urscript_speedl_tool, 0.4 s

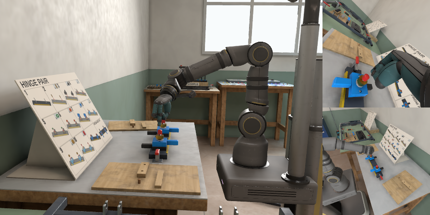R -1 223 997, -10 94 -32, -54 -33 -78, 0, tips 20 39 69, 14 44 106, 5 36 63. Base. Camera 327, 0 17 99, 100 -2 0

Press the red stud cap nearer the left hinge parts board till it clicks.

speedl(in_tool([0.000, -0.006, 0.022, 0.00, 0.00, 0.00]), a=5)
rq_move(255)
set_thumb([-0.002, -0.005, -0.004])
set_index([0.001, -0.004, -0.003])
set_middle([0.000, 0.000, 0.000])
set_base([0.000, 0.000, 0.000])
